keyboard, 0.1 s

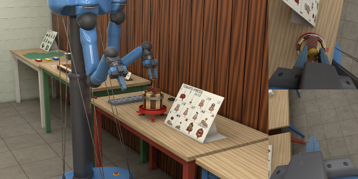R -58 529 2111, 33 75 -58, -88 0 -48, 0. L 131 619 2768, 20 91 -36, -87 0 -48, 33. Base. Camera 1673, 0 25 97, 100 0 0

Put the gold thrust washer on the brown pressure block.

L> f3 x10
